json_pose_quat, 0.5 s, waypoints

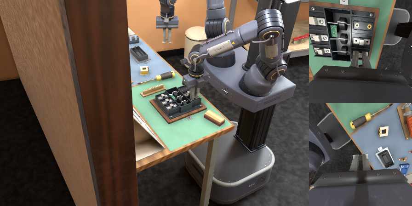R 339 -260 1027, 0 0 -100, 88 -47 0, 11. L 399 97 924, 0 0 -100, -100 -1 0, 11. Base. Camera 1146 1092 1915, -36 -67 -64, -88 48 0
{"right": {"position": [0.339, -0.260, 1.027], "rotation": [0.002, -0.858, -0.514, 0.000], "gripper": 0.011}, "left": {"position": [0.399, 0.097, 0.924], "rotation": [0.001, -0.711, 0.704, 0.000], "gripper": 0.011}, "base": [0.000, 0.000, 0.000]}

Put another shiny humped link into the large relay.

{"right": {"gripper": 0.000}, "left": {"position": [0.400, 0.096, 0.924], "gripper": 0.026}}
